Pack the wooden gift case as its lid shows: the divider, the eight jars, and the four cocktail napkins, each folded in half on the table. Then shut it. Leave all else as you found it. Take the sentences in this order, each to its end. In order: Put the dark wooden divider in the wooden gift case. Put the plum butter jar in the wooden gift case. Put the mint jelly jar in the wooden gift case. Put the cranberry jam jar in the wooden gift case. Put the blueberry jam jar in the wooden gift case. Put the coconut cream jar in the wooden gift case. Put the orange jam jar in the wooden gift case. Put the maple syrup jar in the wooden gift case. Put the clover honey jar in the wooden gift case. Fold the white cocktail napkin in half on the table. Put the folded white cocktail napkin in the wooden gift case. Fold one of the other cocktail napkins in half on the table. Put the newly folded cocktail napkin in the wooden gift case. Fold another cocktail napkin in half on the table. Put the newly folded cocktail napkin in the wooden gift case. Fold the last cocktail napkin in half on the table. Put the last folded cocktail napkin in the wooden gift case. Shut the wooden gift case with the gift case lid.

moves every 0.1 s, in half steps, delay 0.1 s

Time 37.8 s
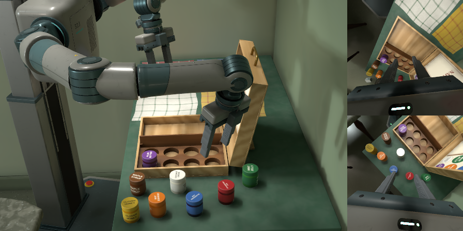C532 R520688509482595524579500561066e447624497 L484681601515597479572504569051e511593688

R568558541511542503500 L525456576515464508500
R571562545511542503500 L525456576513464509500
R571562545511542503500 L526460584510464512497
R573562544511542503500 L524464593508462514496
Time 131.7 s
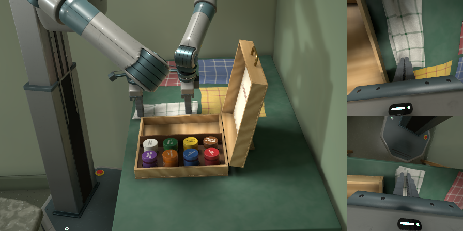C532 R456737640500598521501479598018e474644548 L503737640500598521501479598017e524628696

R498484544484500500513 L502482543485500500513e520480571
R498494559479500500500 L503492557479500500500e520486594
R497496565477500500513 L503496563477500500513e516490603
R497496563477500500500 L501498562477500500500e511494607
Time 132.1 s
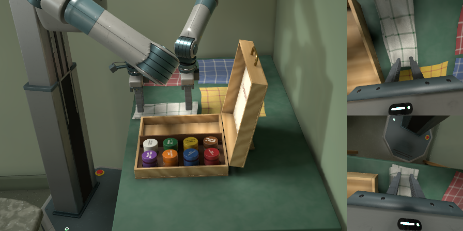C532 R456734647500599512501488599044e481645560 L503734647501599512501488599044e527624706

R495496557477500500500 L499498556480500502500
R494496539 L498498538486500502500
L499498519492500500500
L497498503
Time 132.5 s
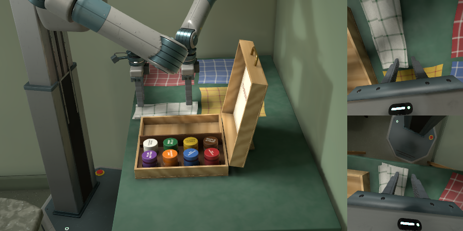C532 R455733656500600500501500600044e488648580 L504734656500600500501500600044e528624723

hold
R498500499500498500500
hold
hold
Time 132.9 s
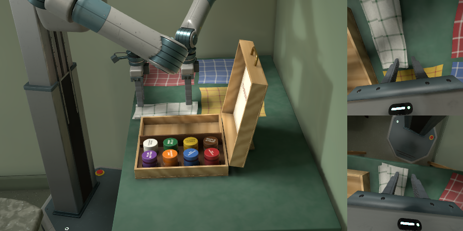C532 R455734656500600500501500600044e488648581 L504734656500600500501500600044e528624725

R499506496500500500503 L498504501500500500496
R498512492500500500505 L499512498500500500493
R499518488 L499516498
R499516488 L499516498
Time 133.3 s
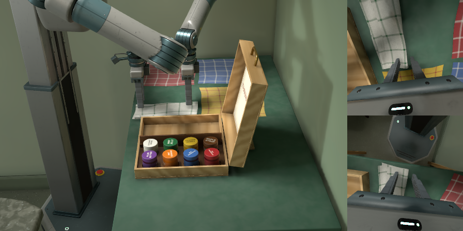C532 R455735656500600500500500600049e488648580 L504735656500600500501500600037e528624725

R498514492 L499512498
R497510497 L500508500
R498508499 L500506500
R500506500 L498506501
